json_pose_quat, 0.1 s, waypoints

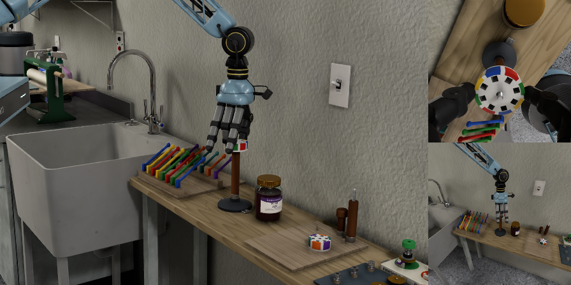R 761 165 205, 0 -1 -100, -54 -84 1, 60, tips 0 -43 176, 30 105 172, 0 41 178, -30 105 172. Camera 579 -1423 612, 7 96 -25, 100 -7 1
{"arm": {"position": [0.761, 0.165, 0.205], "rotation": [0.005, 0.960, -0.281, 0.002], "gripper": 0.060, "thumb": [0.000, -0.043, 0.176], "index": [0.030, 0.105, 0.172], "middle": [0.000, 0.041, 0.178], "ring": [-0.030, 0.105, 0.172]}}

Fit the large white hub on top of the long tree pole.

{"arm": {"position": [0.761, 0.165, 0.203], "rotation": [0.008, 0.959, -0.282, 0.005], "gripper": 0.062, "thumb": [0.000, -0.044, 0.176], "index": [0.030, 0.106, 0.172], "middle": [0.000, 0.041, 0.179], "ring": [-0.030, 0.106, 0.172]}}
